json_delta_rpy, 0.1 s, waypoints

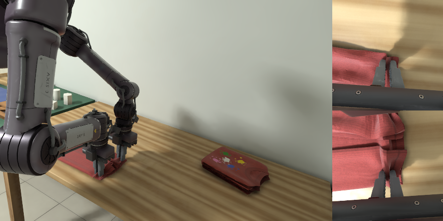R 283 -99 17, 5 2 -100, 26 -97 0, 8. L 404 -68 17, -3 -1 -100, 26 -97 0, 8. Base. Camera -122 -749 581, 69 62 -37, 69 -71 12

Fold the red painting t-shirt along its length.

{"right": {"position": {"x": -1.0, "y": -1.3, "z": -0.1}, "rotation": {"roll": -0.3, "pitch": 0.4, "yaw": 0.4}, "grip": 0.05}, "left": {"position": {"x": 0.9, "y": 1.0, "z": 0.7}, "rotation": {"roll": 0.1, "pitch": -0.3, "yaw": 0.3}, "grip": 0.05}}
